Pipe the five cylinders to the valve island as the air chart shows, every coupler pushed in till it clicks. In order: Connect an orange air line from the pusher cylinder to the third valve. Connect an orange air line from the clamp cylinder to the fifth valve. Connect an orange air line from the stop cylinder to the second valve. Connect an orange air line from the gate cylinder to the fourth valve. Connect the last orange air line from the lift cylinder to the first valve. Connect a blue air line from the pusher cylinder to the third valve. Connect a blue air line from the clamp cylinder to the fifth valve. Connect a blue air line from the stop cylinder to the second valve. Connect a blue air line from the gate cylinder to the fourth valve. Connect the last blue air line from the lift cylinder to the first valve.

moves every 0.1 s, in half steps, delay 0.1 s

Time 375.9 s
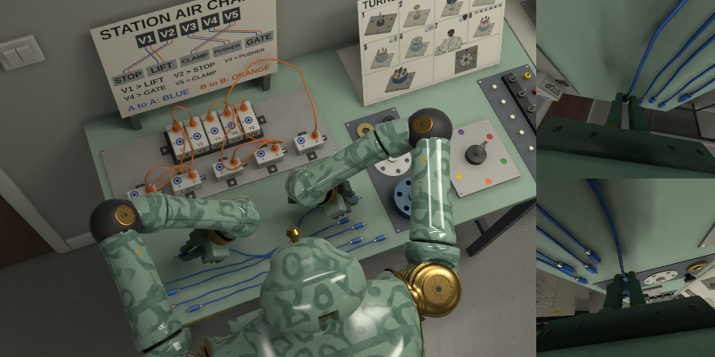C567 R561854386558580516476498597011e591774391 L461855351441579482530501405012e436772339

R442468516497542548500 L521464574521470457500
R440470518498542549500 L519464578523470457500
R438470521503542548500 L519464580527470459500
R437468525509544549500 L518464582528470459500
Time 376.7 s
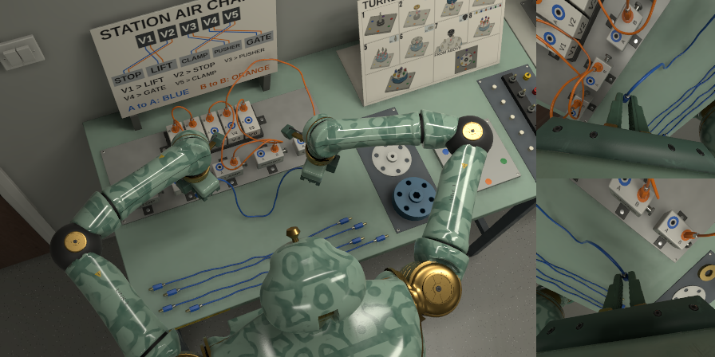C567 R535840395495600503539499592011e609775388 L469839385503600503570501429012e420776328

R435488535527542542500 L514482591539470470500
R434494537532544540500 L514490593540468473500
R436498538533544536500 L514498593542468473500
R439500536533538532500 L512506590541472477500
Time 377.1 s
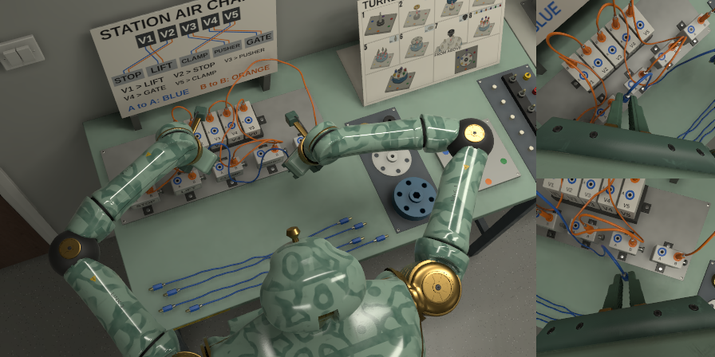C567 R521837404470591528567499575011e609778388 L472835404519592533585501447012e418783328

R444504534532534527500 L510510585537474482500
R454512530526526521500 L511520571531480486500
R463522524520518514500 L512528554523486492500
R476528519512510509500 L510530536512492496500
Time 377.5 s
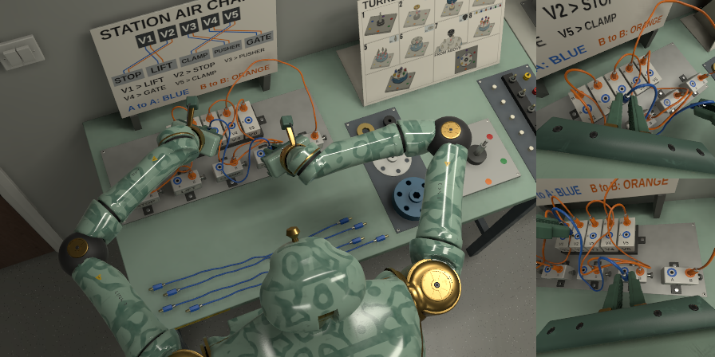C567 R509838411464576554583501555011e600782391 L474837423522577559593501464012e420792330

R486528514 L508528523505496498500
R493522508 L508522512
R496514505 L506514507
R497508501 L503508503
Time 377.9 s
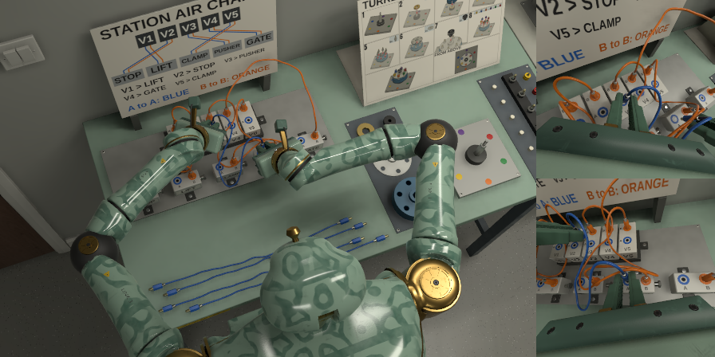C567 R506843415464572559586501551011e595788392 L475843429522573564595500468012e424797332

hold
R500500500
hold
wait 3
R501502498 L500502500
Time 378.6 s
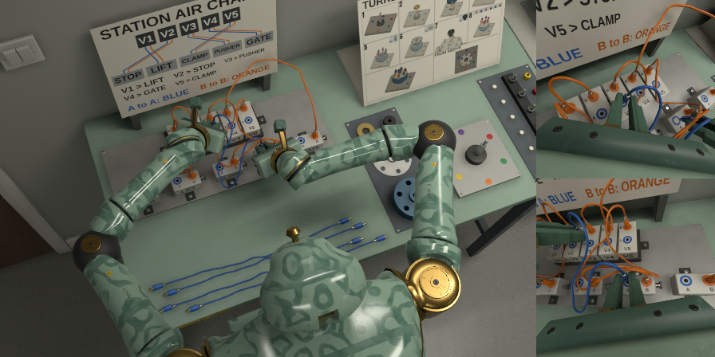C567 R505845416463572559586501551011e595788392 L475844429522573564595501468012e424798333

R499506497 L500506500
R499510497 L500508500
R501510498 L501510498
R501510498 L501510498
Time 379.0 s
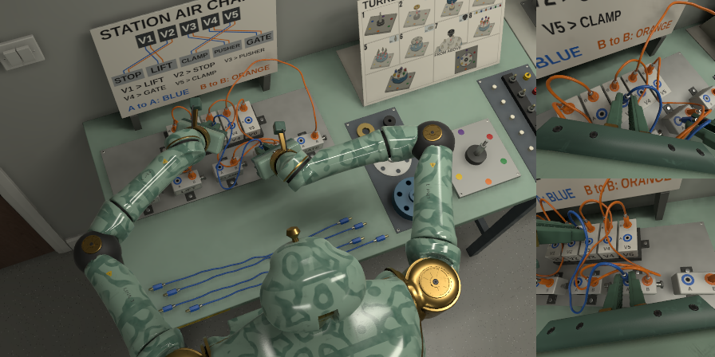C567 R505846415464572559586501551011e595789392 L475845429522573564595501468012e424799333

R501510498 L501510498
R501510498 L500510500
R501510498 L500510500
L500510500
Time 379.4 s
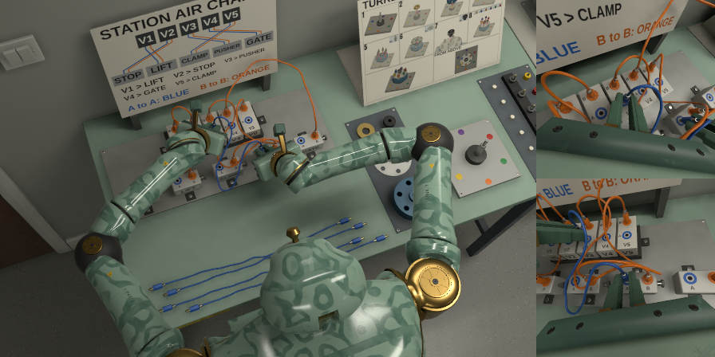C567 R505848415463571560586501551011e595791392 L475847429522573565595501468012e425800333

hold
hold
L500504500
R501506498
R501514498 L500512500
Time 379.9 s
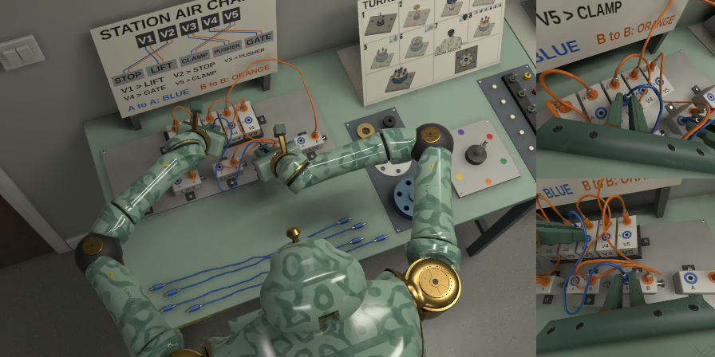C567 R505848415463571560586501551011e595791392 L475848429522573565595501468012e425801333

R501520498 L500520500
R501524498 L500526500
R500530500 L500530500497500501500
R500528500e493502502
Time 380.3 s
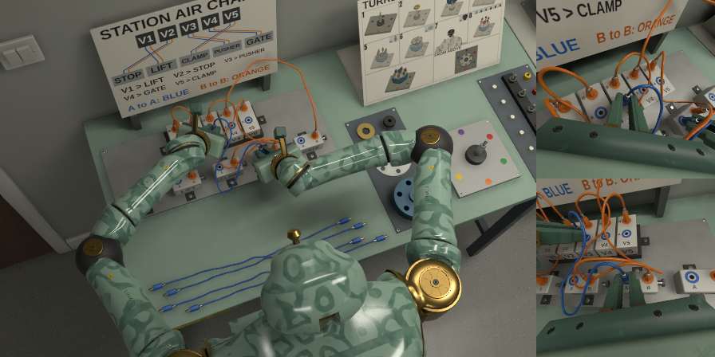C567 R505850415463570561586501551011e595793392 L475850429522572566595501468012e425802332

R500518500e493496502
R500508500493500495500 L500510500
R500498500 L500498500
R500494500 L500496500
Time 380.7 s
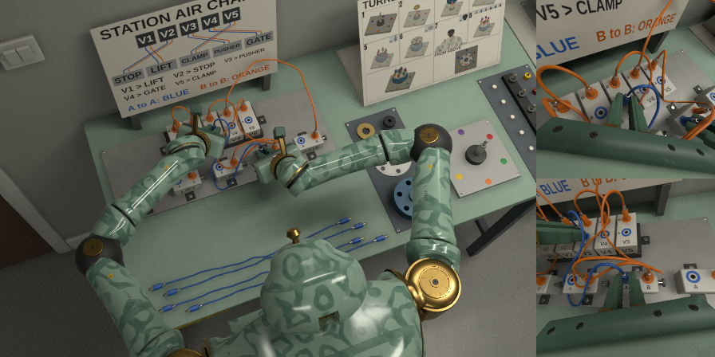C567 R505850415464571560586501551011e594792392 L475850429522572566595501468012e424802332

hold
hold
R501498498
hold
hold
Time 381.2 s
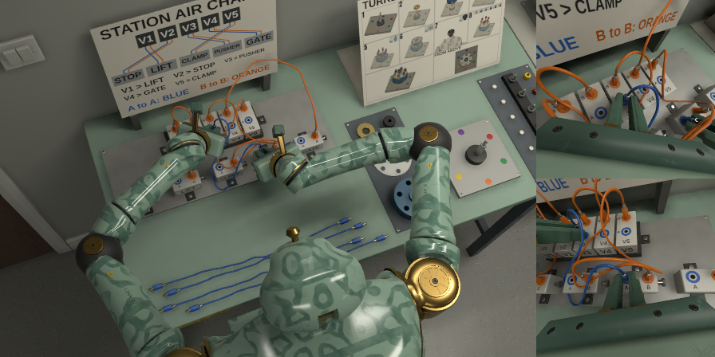C567 R505850415464573559586501551011e594791392 L475850429521573564595501467012e425801333

hold
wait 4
R501498498500500500510 L500496500500500500510
hold
hold
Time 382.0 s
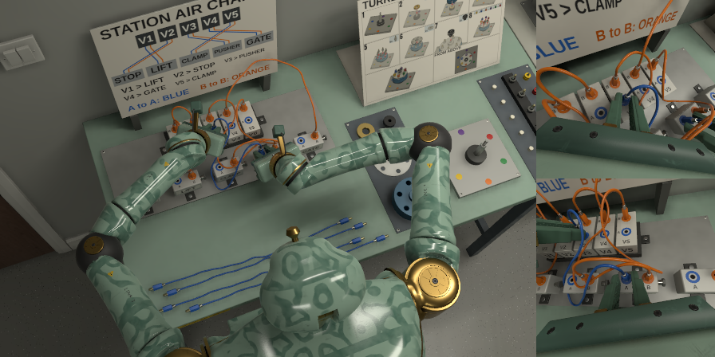C567 R505850415464572559586501551021e594791392 L475849429522574564595501467022e425801333

hold
L500500496
R502494494 L497494486
R506486490 L493486474
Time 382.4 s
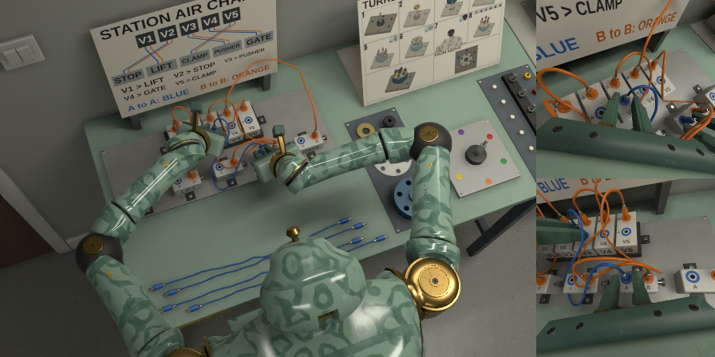C567 R505850415464572559586501551021e594791392 L475849429521574564595501468022e425801333

R511476483 L486474454
R516470476498498499500 L478464434499502502500
R520468465495494496500 L472458416494504504500
R525470458488488491500 L471458408485508505500
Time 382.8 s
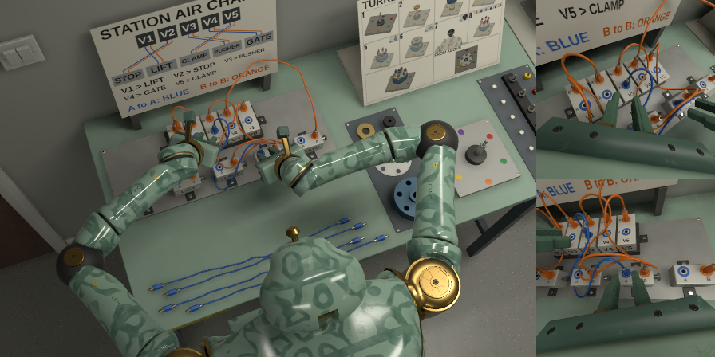C567 R508845411464573558585501552021e596788392 L471843418521574564594502467022e417798326

R530480456480478484500 L472466406475514510500
R536492456472470478500 L474476406466520515500
R541504454468464473500 L475488409461524519500
R545510451465460467500 L477498410457526522500
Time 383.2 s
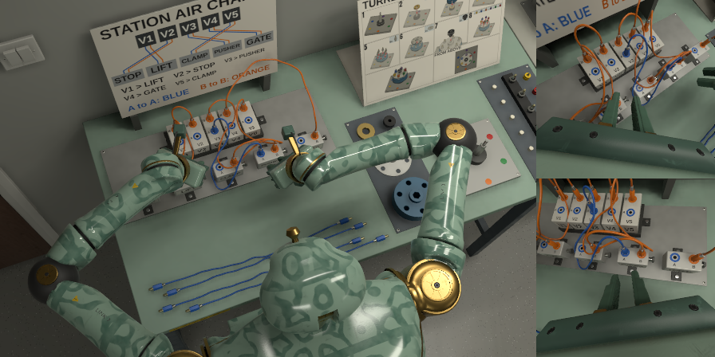C567 R515842402465585539574500567021e604782390 L465836398521586547590502457022e408789317

R549512450468458462500 L477508410456526526500
R550512453469458458500 L479516409457526528500
R552510454472458457500 L481520409459528529500
R554510454476458456497 L481524409458528531497
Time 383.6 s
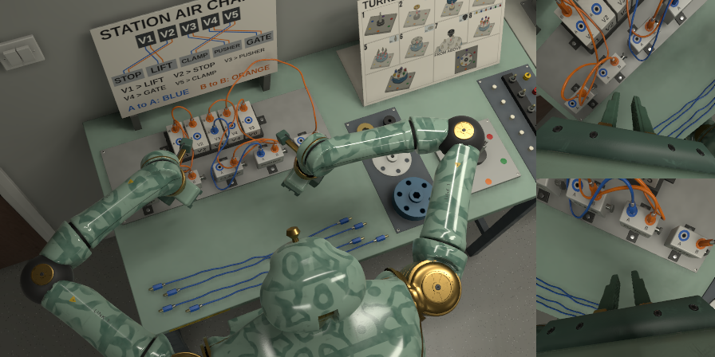C567 R525844391484598510550499586021e606778389 L460838378509598516580502440022e407781315

R555510457479458453500 L479524409459526534500
R556508459484460451500 L479522410462526537500
R556504461489458451500 L478522412464526538500
R557504462492458450500 L478520412466526538500
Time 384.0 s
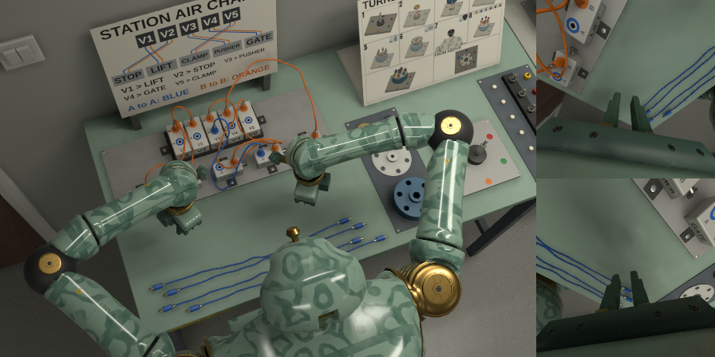C567 R537847382517599497521499598018e599773390 L456843359485598488566501425019e410775318

R556504466494458448500 L475518413469526542500
R553504469500458449500 L476520418471526542500
R549508474503460452500 L477522425473526541500
R543512478505464455500 L479524432477524538500
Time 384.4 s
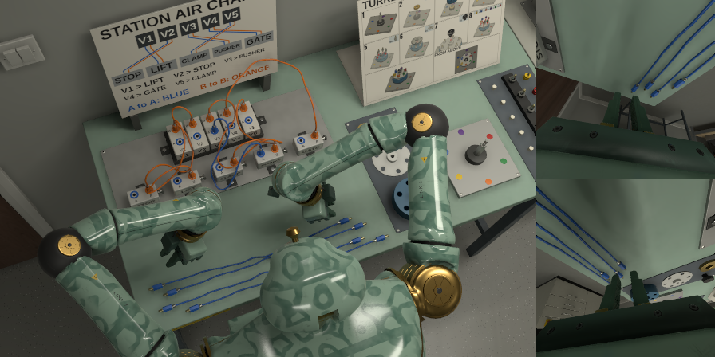C567 R549848375551586506489499599018e585768390 L451847342454585474550501413019e417769324

R532518484505470464500 L483528449483518534500
R519522490506476472500 L490530466486514525500
R510522495504486484500 L495526481492508514500
R505520498503494493500 L497520490497504507500
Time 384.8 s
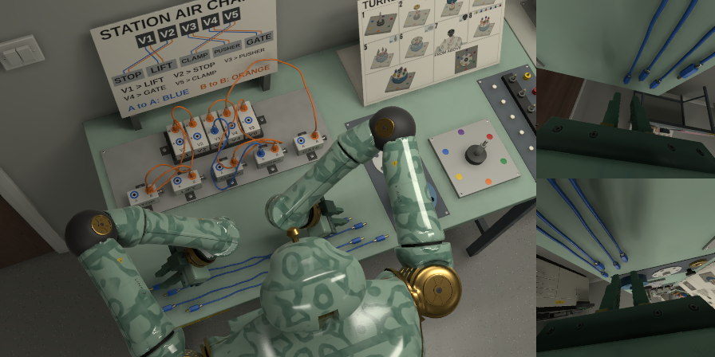C567 R555852372567571522469500595018e569768389 L448853332433569473538500407019e428770333

R501512498 L500512496
R501506498 L501506498
hold
hold
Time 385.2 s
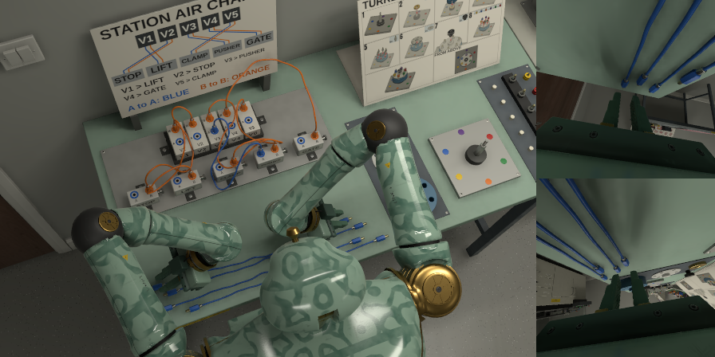C567 R555855372568569523468500595018e565771388 L447856331431568473537500407019e430773335

hold
R507516505500496500500 L492514503
R513530511498492499500 L487530506498498499500
R509532510 L490532505
R503526503500498500500 L496526500
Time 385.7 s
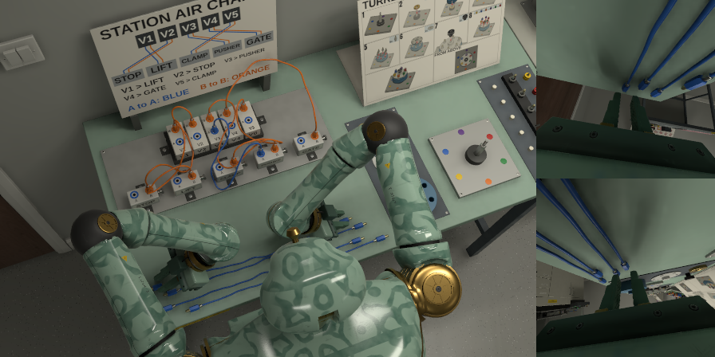C567 R557858373568569525465500594018e566774389 L446859332432568472538500407019e429776335

R503520499 L498520499
R501514498e501518503 L501514498
Re503512503
L502504501
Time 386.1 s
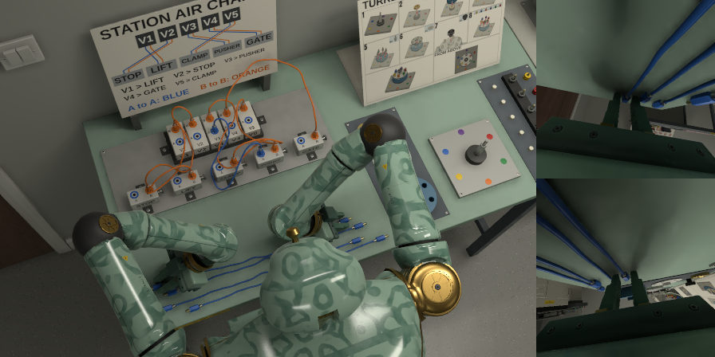C567 R557863374568569525464500593018e566778390 L445864332432567472538500407019e429779336

R500504500499500502481 L502504501501500498481
hold
hold
hold
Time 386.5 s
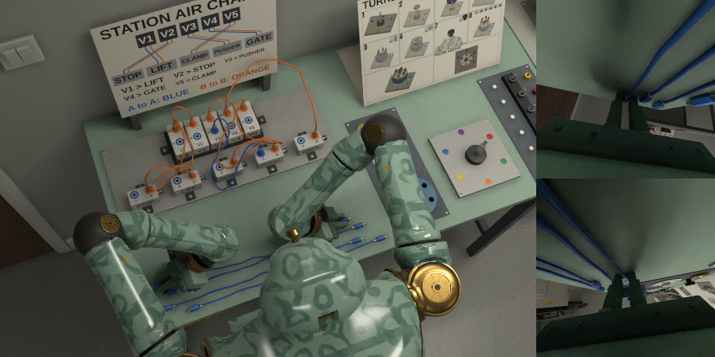C567 R557863374567569526464500593012e567779390 L445864332432567472538500407012e429779336

hold
hold
R496492499 L506492502501498496500
R489480500498502506500 L510480506503496493500
R478464507494508515500 L518466515506492485500e480476479
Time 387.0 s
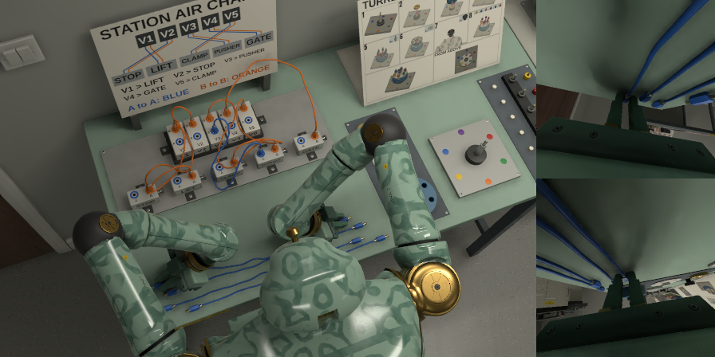C567 R556862374567570525464500593012e566778390 L446863333433569472539500408012e429779336

R466454515493516525500 L527456525510484478500e468474471
R455452532491522535500 L535454541519476469500
R446454546489524545500 L539458556523470462500
R440456556491528550500 L541460567529468458500
